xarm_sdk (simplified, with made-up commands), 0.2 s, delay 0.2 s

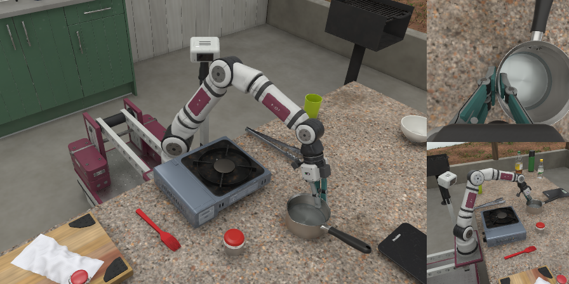R 966 161 815, 42 -6 -90, 8 -99 11, 6. Camera 1395 -636 1719, -61 49 -62, 62 79 2
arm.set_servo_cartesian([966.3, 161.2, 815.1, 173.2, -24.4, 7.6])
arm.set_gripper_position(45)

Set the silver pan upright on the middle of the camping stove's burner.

arm.set_servo_cartesian([960.9, 158.7, 859.9, 173.4, -24.5, 7.3])
arm.set_gripper_position(3)
